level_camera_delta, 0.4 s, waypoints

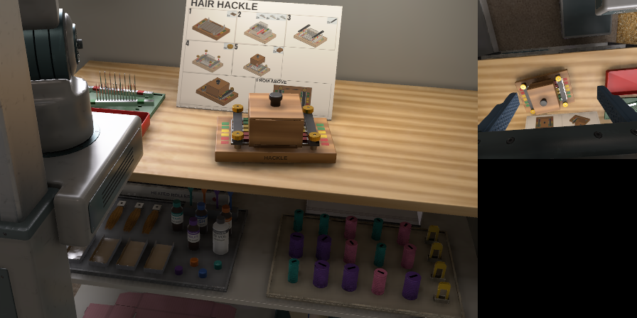R -11 274 1158, 0 100 0, -99 0 16, 110. Base. Camera 716, 1 49 87, 100 -2 0

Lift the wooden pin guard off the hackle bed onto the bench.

R500500499 B549500498
